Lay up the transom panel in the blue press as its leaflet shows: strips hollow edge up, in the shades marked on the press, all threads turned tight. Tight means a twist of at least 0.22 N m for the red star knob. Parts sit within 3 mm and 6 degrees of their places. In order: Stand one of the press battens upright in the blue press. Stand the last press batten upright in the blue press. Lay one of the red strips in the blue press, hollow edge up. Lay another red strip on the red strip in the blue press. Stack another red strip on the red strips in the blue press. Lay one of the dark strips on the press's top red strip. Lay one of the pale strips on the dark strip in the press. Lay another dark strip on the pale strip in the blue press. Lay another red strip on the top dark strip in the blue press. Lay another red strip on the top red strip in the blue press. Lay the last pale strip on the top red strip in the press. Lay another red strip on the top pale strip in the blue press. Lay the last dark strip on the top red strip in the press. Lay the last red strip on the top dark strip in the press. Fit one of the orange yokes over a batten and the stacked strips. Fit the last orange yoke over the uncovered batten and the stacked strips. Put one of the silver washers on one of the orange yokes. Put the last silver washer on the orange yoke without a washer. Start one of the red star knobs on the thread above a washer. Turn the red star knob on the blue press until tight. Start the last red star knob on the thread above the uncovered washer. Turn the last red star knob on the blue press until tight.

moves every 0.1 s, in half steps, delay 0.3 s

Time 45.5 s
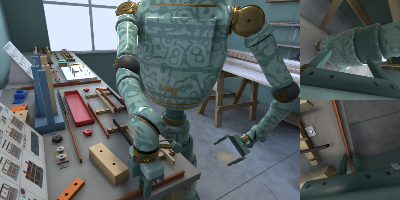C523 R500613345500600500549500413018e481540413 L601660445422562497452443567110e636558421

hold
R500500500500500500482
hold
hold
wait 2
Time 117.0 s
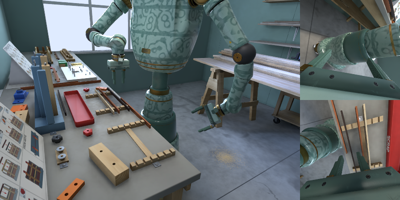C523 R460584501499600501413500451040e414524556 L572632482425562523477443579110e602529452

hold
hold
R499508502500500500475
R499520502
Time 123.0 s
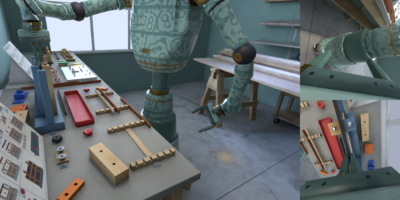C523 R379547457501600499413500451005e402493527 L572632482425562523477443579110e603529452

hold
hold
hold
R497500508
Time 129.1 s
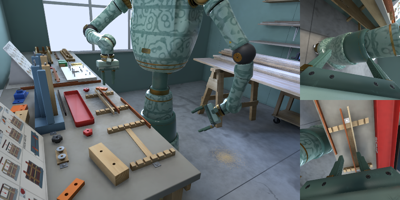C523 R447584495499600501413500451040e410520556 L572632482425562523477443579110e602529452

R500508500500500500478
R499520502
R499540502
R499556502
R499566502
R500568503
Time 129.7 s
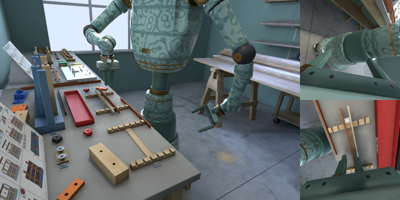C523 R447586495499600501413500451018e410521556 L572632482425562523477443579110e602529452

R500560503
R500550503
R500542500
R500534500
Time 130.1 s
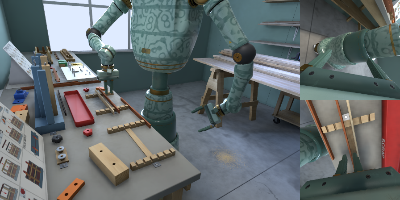C523 R446599495500600501413500451018e414525557 L572632482425562523477443579110e602529452

R500524500
R500514500
R500506500
hold
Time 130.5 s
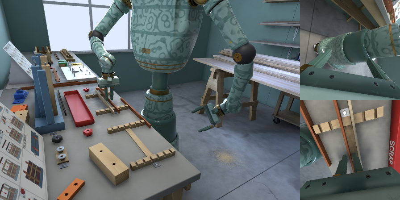C523 R446608496500600501413500451018e418528556 L572632482425562523477443579110e602529452

hold
R502500501501500498482
hold
hold
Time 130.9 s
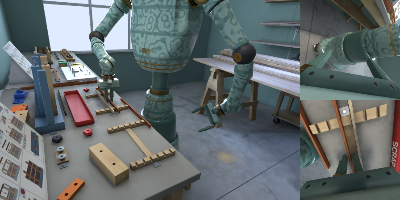C523 R446610496499600501413500451018e419529556 L572632482425562523477443579110e602529452

R500498500
hold
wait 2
R500494500
R500488500
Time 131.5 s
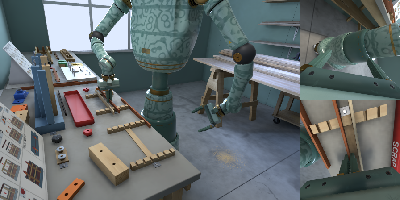C523 R446610496500600501413501451005e418529556 L572632482425562523477443579110e602529452

R499470502
R497452500
R491438495
R480434490
R463430479
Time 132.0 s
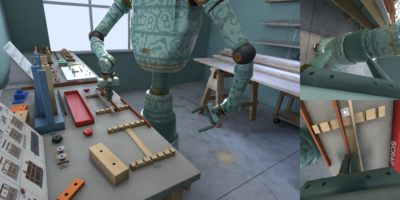C523 R446607496500600501413501451005e417528557 L572632482425562523477443579110e602529452

R448424469
R439422465
R434424464
R433424463
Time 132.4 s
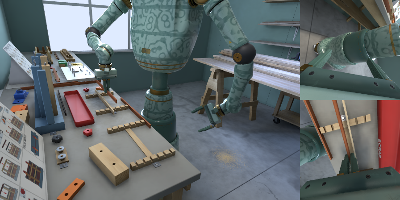C523 R442594493500600501413500451005e412523556 L572632482425562523477443579110e602529452

R433424463
R433426463
R432426464
R432428464
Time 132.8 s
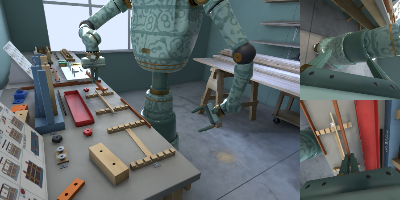C523 R429577486500600501413501451005e405513553 L572632482425562523477443579110e602529452

R430426463
R433426463
R433426463
R432426464
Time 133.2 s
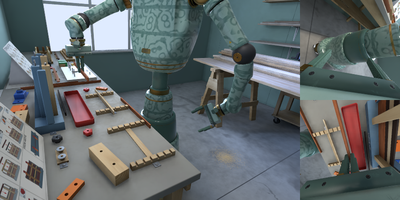C523 R414562478500600501413501451005e400504548 L572632482425562523477443579110e602529452

R430428463
R427442460
R423456455
R428480456499500502500
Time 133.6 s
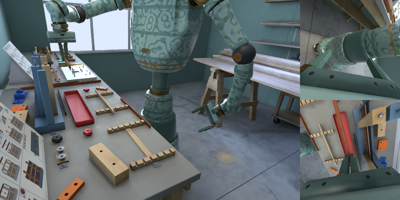C523 R400546470501600501413501451005e397495541 L572632482425562523477443579110e602529452

R440502460496500502500
R463522473494500501500
R484534485493500499500
R495536493
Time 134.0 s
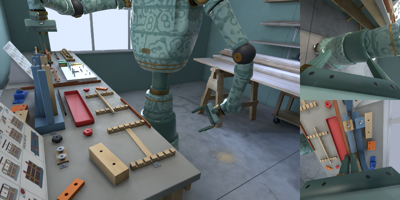C523 R384537461501600501413502451005e399488530 L572632482425562523477443579110e602529452

R498530499497500500500
R500520503
R498516506
R497514508502500501500
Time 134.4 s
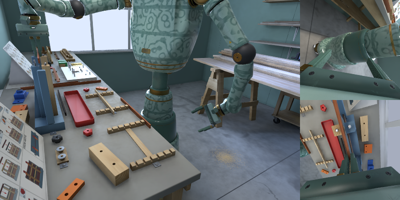C523 R379542457502600498413501451005e401491526 L572632482425562523477443579110e602529452

R498512506503500502500
R499512504503500502500
R499510504505500504500
R496508505
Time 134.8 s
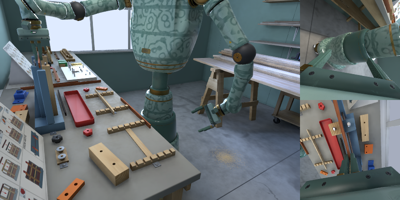C523 R379546457502600498413500451005e402493527 L572632482425562523477443579110e602529452

R496504505
R496502505
hold
hold
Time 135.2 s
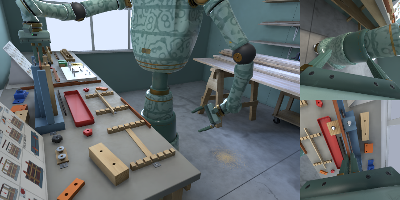C523 R379548457500600500413500451005e402493526 L572632482425562523477443579110e603529452

hold
R498500503
hold
R500504500
R501514498
R501538498
R501562498500500500500
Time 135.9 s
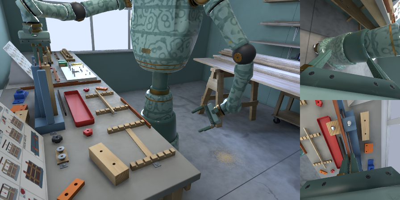C523 R379548457500600501413500451005e402493526 L572632482425562523477443579110e602529452

R500578500
R501582498
R500576500
R502562501
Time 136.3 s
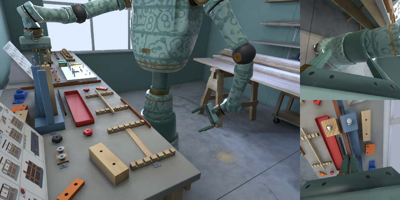C523 R379556457500600501413500451005e404496524 L572632482425562523477443579110e602529452

R500540500
R500526500
R500512500
R500506500
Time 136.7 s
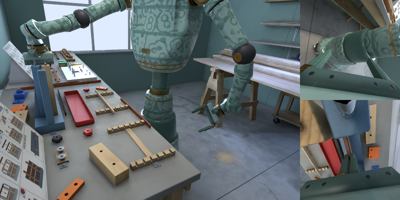C523 R379572457500600501413500451005e409502521 L572632482425562523477443579110e602529452

hold
hold
R500500500500500500500
hold
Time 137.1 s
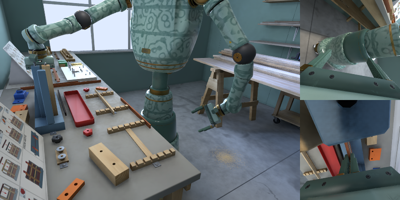C523 R379575457500600500413500451005e411503520 L572632482425562523477443579110e602529452

hold
hold
hold
hold
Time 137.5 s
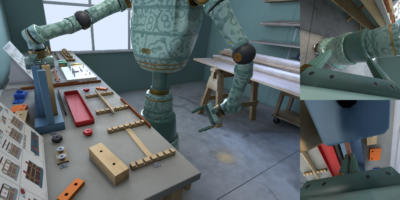C523 R379575457500600500413500451005e410503520 L572632482425562523477443579110e602529452

hold
hold
R500500500500500500513
hold
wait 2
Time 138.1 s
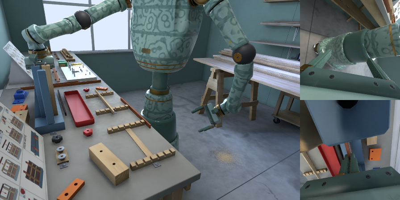C523 R379575457500600500413500451005e410503520 L572632482425562523477443579110e602529452

hold
hold
R500496500
R502490501
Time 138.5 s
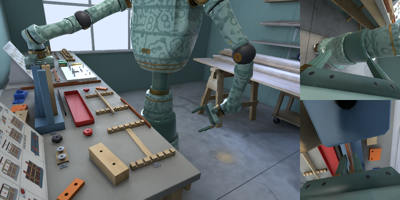C523 R379575457500600500413500451018e411503520 L572632482425562523477443579110e602529452

R505474504
R514462508500500500522
R535460520
R559468531
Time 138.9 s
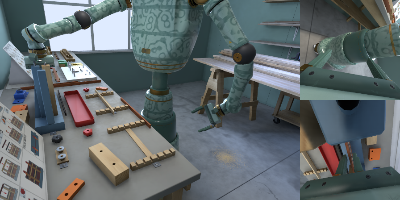C523 R379574457500600500413500451018e410503520 L572632482425562523477443579110e602529452

R579478542
R592486544
R601500533
R605514519
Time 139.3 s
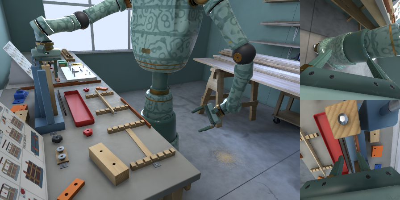C523 R388566462499600500413499451040e405504530 L572632482425562523477443579110e602529452

R605522506
R607526500
R605528499
R608528498
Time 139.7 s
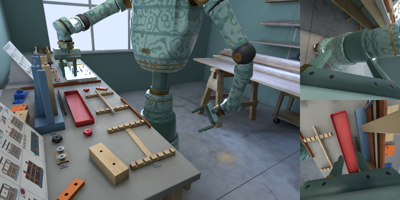C523 R409567468499600500413499451040e403507539 L572632482425562523477443579110e602529452

R608526498
R606526497
R605528499
R602526499
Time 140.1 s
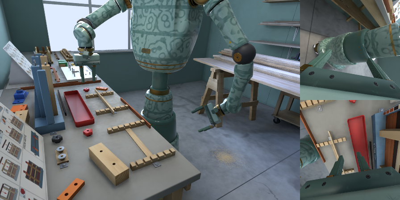C523 R431573467499600501413500451040e408512536 L572632482425562523477443579110e602529452

R605526499
R605526499
R606526497
R602524499
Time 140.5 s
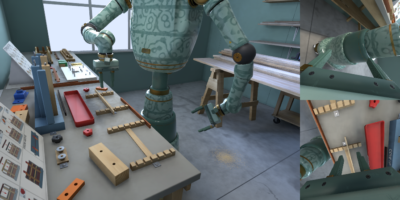C523 R453578467499600501413500451040e415518530 L572632482425562523477443579110e602529452

R597522500498498499500
R585520498
R557514499
R533508500
